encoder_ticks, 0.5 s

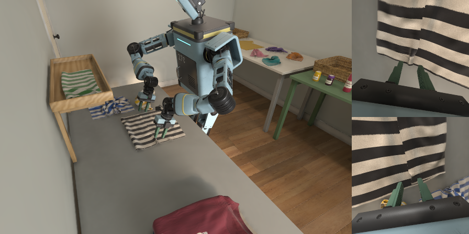R joints 83 20 -113 109 44 -73 13, 384 -51 848, 36 1 -93, 93 2 36, 37. L joints 72 58 -100 120 39 -63 -12, 387 260 850, 36 -1 -93, -93 -1 -36, 37. Torso joints 514. Base. Camera 715 1145 1611, -36 -75 -56, -90 44 0
2998,2270,760,3290,2550,1223,2199,37,2867,2706,908,3415,2486,1326,1909,37,514,0,0,2048

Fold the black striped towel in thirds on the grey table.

2995,2282,780,3359,2655,1193,2199,39,2888,2734,891,3484,2598,1270,1891,37,514,0,0,2048
